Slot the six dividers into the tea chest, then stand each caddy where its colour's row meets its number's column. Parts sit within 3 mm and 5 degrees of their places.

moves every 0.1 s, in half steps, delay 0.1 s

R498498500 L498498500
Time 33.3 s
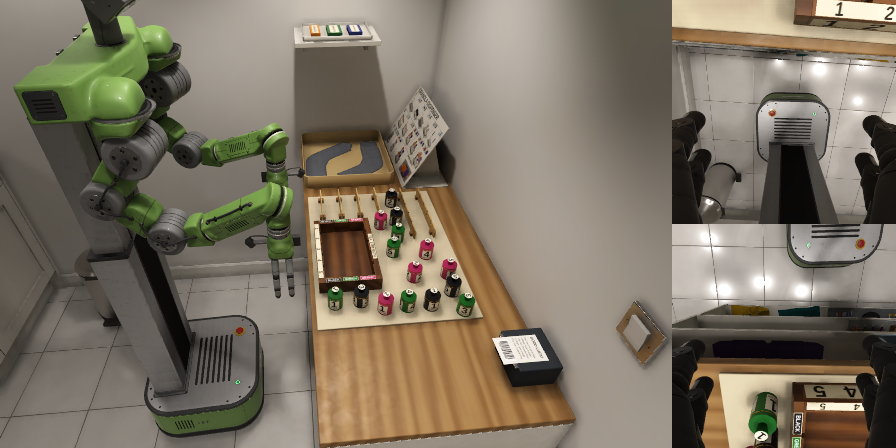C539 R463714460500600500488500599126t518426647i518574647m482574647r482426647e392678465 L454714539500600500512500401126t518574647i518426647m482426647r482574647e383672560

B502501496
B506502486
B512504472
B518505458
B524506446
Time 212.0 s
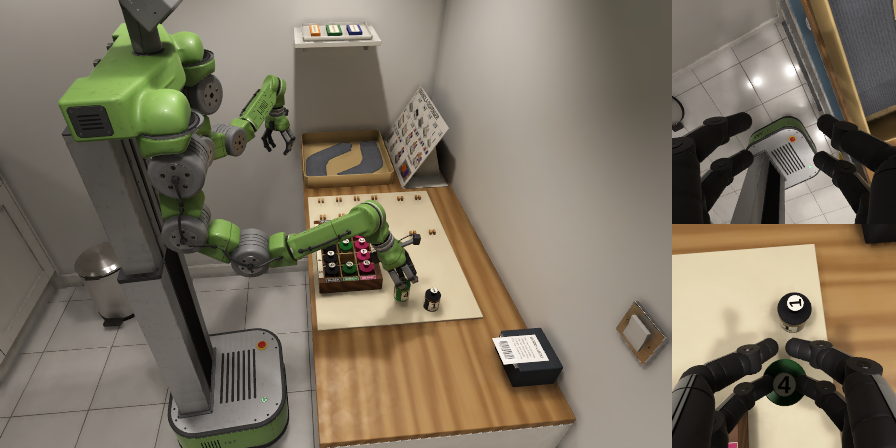C539 R549714457551586500500500400005t518488645i518509644m482516646r482484646e444683449 L446711633500600500592500461054t518535647i518465646m482465646r482535647e413665565

R432454560500532502500
R432458558500534502500
R432462558500536502500
R432464560500536500500
R429472563500532500500
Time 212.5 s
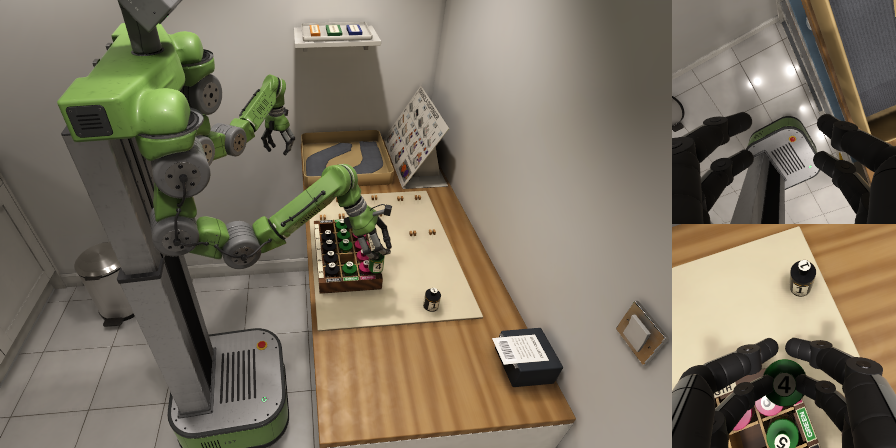C539 R532703473548586486471500404005t518488645i518509644m482516646r482484646e437681454 L446711633500600500592500461054t518535647i518465646m482465646r482535647e413665565

R425484564500528502500
R434508558500524502500
R448530545500520502500
R469542527500514502500
R484542511500508502500
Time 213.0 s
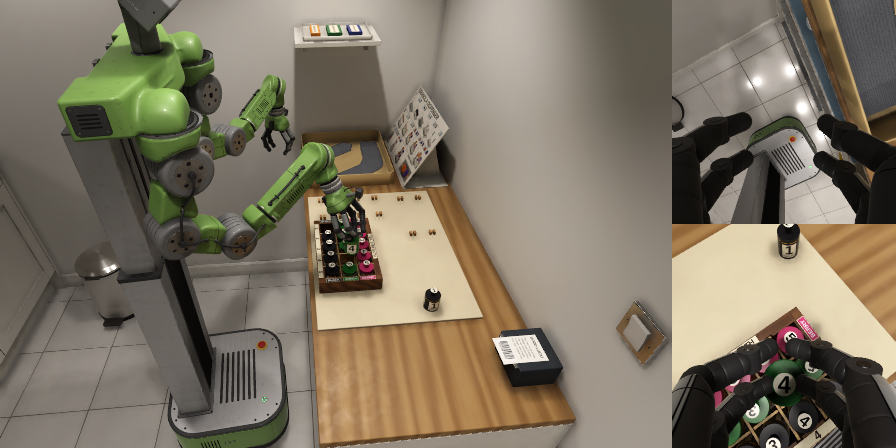C539 R515702488544586474449500414005t518488645i518509644m482516646r482484646e433679459 L446711633500600500592500461054t518535647i518465646m482465646r482535647e413665565

R494526501502504500500
hold
hold
hold
hold
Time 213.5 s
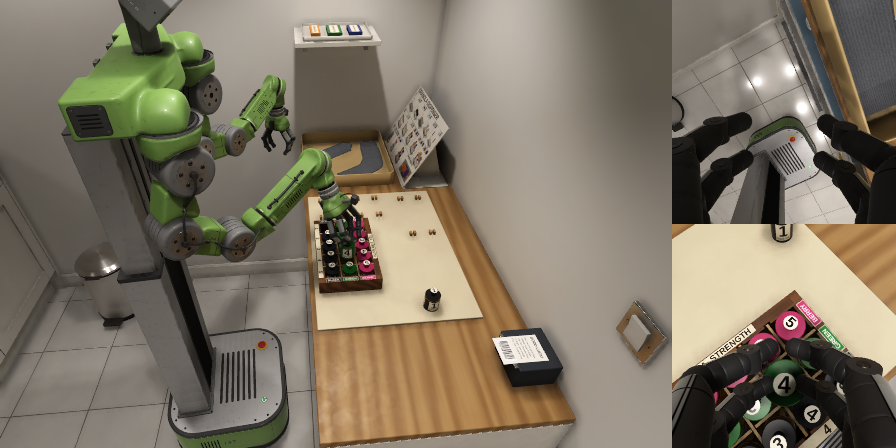C539 R513708490542586473445500416005t518488645i518509644m482516646r482484646e432681459 L446711633500600500592500461054t518535647i518465646m482465646r482535647e413665565

hold
R498504498
R497510496
R497518496
R497526496
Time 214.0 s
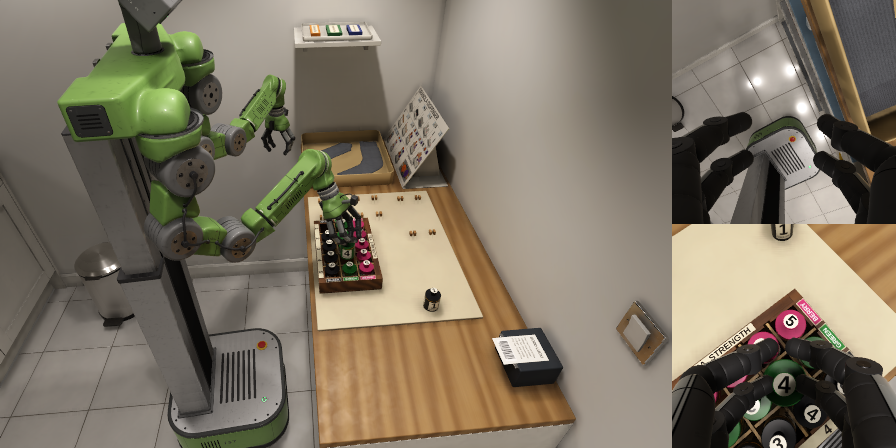C539 R513709490542587473445500416005t518488645i518509644m482516646r482484646e432682459 L446711633500600499592500461054t518535647i518465646m482465646r482535647e413665565

R498532498
R498536498500500500500
R500538498
R500536498
R497528496
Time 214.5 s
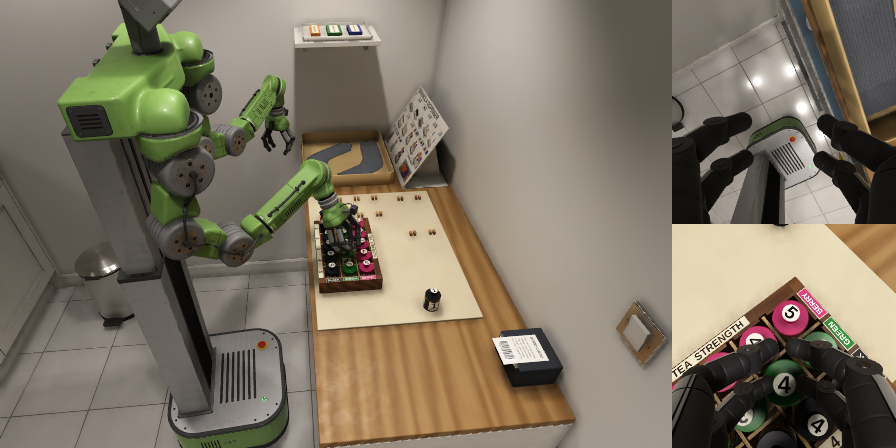C539 R513718490542586472445500416005t518488645i518509644m482516646r482484646e431685458 L446711633500600500592500461054t518535647i518465646m482465646r482535647e413665565

R497518496
R498508498
R498502498
hold
hold
